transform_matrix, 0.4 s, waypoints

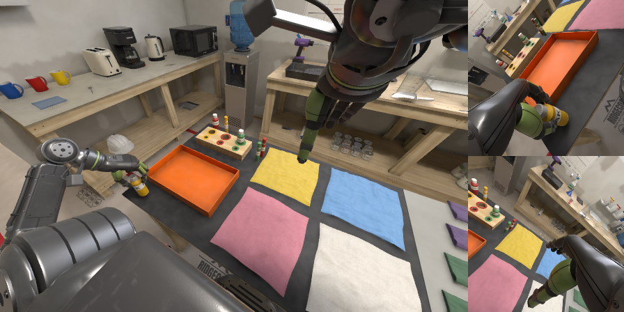R 359 34 381, 0 0 -100, 100 0 0, 96, tips 15 -12 123, 21 106 124, 4 106 125, -13 107 122, -28 104 102. L 211 516 89, 0 -1 -100, -91 42 -1, 28, tips 15 -22 124, 23 -65 125, 6 -65 126, -10 -41 58, -21 -40 53. Base. Head 30 45. Camera 91 43 558, 62 35 -71, 49 -87 0
right matrix: 0.001 1.000 -0.001 0.359 1.000 -0.001 -0.002 0.034 -0.002 -0.001 -1.000 0.381; gripper: 0.096; thumb: 0.015 -0.012 0.123; index: 0.021 0.106 0.124; middle: 0.004 0.106 0.125; ring: -0.013 0.107 0.122; little: -0.028 0.104 0.102
left matrix: -0.420 -0.907 0.004 0.211 -0.907 0.420 -0.006 0.516 0.003 -0.006 -1.000 0.089; gripper: 0.028; thumb: 0.015 -0.022 0.124; index: 0.023 -0.065 0.125; middle: 0.006 -0.065 0.126; ring: -0.010 -0.041 0.058; little: -0.021 -0.040 0.053
base: 0.000 0.000 0.000
head: 0.515 0.783

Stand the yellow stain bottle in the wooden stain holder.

right matrix: 0.001 1.000 -0.001 0.359 1.000 -0.001 -0.001 0.033 -0.001 -0.001 -1.000 0.381
left matrix: -0.381 -0.924 0.004 0.239 -0.924 0.381 -0.004 0.515 0.002 -0.005 -1.000 0.146; gripper: 0.013; thumb: 0.015 -0.037 0.121; index: 0.023 -0.059 0.124; middle: 0.006 -0.057 0.123; ring: -0.011 -0.042 0.056; little: -0.021 -0.041 0.052
